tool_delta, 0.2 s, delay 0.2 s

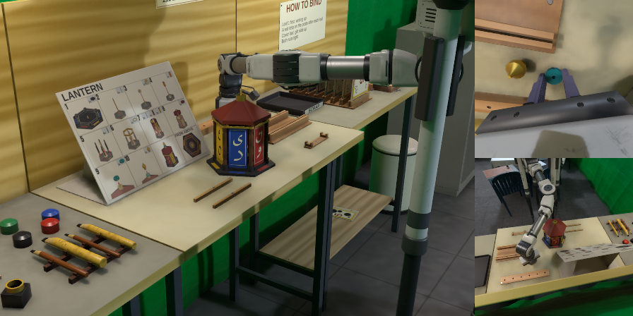R -23 665 1849, 0 100 0, -22 0 -98, 31. Base. Camera 677, 0 38 93, 100 0 0

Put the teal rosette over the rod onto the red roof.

R503510454500500500469 B500500500
